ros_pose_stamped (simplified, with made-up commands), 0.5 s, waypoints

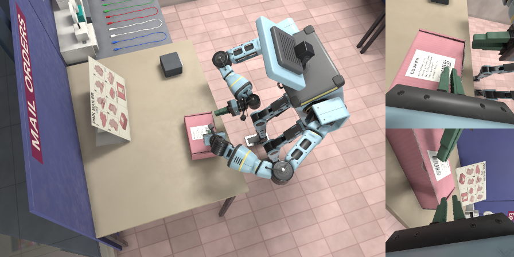R 488 -24 119, 93 -11 -34, 34 -4 94, 14. L 556 67 107, -8 -71 -70, -99 11 0, 6. Base. Camera 901 709 1682, -15 -40 -91, -95 30 3
right_pose: {position: {x: 0.4885, y: -0.0242, z: 0.1190}, orientation: {x: 0.612, y: 0.543, z: 0.381, w: 0.430}}
right_gripper: {position: 0.0141}
left_pose: {position: {x: 0.5564, y: 0.0673, z: 0.1070}, orientation: {x: 0.616, y: -0.687, z: 0.258, w: 0.287}}
left_gripper: {position: 0.0061}
base: {forward: 0.0000, left: 0.0000, turn_left: 0.000}

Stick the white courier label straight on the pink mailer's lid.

right_pose: {position: {x: 0.4881, y: -0.0245, z: 0.1195}, orientation: {x: 0.612, y: 0.543, z: 0.382, w: 0.430}}
right_gripper: {position: 0.0532}
left_pose: {position: {x: 0.5665, y: 0.1502, z: 0.1908}, orientation: {x: 0.614, y: -0.690, z: 0.256, w: 0.286}}
left_gripper: {position: 0.0597}
base: {forward: 0.0001, left: 0.0000, turn_left: 0.000}
